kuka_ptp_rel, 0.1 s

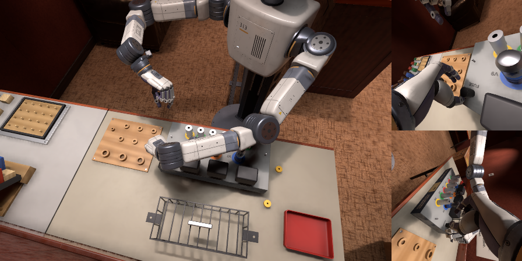R joints 84 49 -76 100 122 -62 -86, 539 -98 205, 40 32 -86, -51 86 9, 12, tips 15 27 125, 15 66 125, 7 43 74, -10 41 66, -21 39 59. L joints 70 6 -46 46 82 -86 -77, 667 1 100, 13 -6 -99, 25 97 -3, 43, tips 11 -15 125, 23 -73 125, 7 -73 125, -10 -40 66, -22 -39 60. Torso joints 666. Base. Camera 775 334 854, -32 -35 -88, -69 73 -4

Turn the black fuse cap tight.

R: PTP_REL {A1 -0.05, A2 0.01, A3 0.02, A4 -0.11, A5 0.06, A6 -0.05, A7 -0.13}
L: PTP_REL {A1 -0.32, A2 -0.10, A3 -0.09, A4 0.78, A5 -0.21, A6 0.16, A7 0.69}
L: GRIP(38.1)
